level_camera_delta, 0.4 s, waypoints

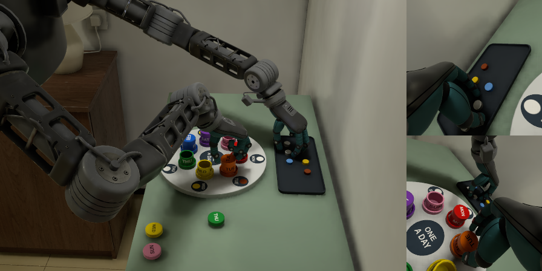R 56 729 951, 0 100 -1, 93 0 37, 40, tips 15 16 124, 23 72 125, 6 71 125, -11 43 56. L 229 778 1045, 0 100 0, -83 0 56, 32, tips 15 -23 125, 24 -69 125, 7 -70 125, -10 -40 66. Base. Camera 799, -1 57 82, 100 1 0

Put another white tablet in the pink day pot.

R456480433500493500521t500492500i501513500m500514500r501497509 L501503500500500500487t500493500i500508500m500506500r500500500
